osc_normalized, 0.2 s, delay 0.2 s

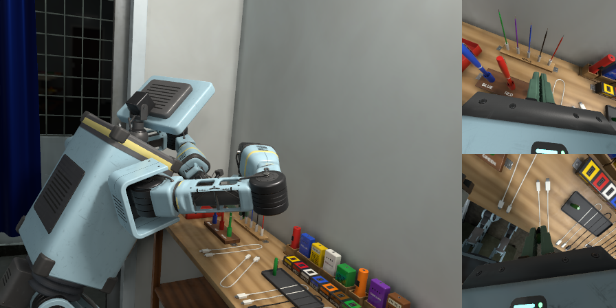R 426 -230 202, 0 0 -100, 63 -78 0, 9. L 518 -34 141, 82 4 -57, 4 -100 -1, 3. Base. Camera -399 -1254 678, 58 79 -21, 82 -57 9

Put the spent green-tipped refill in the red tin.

[0.000, 0.000, 0.000, 0.000, 0.000, 0.000, 1.00, -0.004, 0.004, 0.222, 0.000, 0.000, 0.000, 1.00, 0.000, 0.000, 0.000]
